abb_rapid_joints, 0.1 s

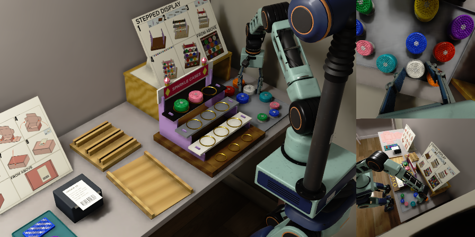R joints 30 54 -10 77 10 51 16, 515 -352 30, 0 0 -100, 85 52 0, 67. Torso joints 346. Base. Camera -510 1113 1206, 56 -56 -61, -71 -70 -1
MoveAbsJ [29.7,53.7,-10.2,76.5,10.3,50.7,16.3], vmax, fine, tool0;
g_MoveTo 66.9;
Set_torso [345.6];
Set_base [0.0,0.0,0.0];

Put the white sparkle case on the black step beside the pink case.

MoveAbsJ [29.7,53.5,-10.2,77.0,10.4,50.2,16.2], vmax, fine, tool0;
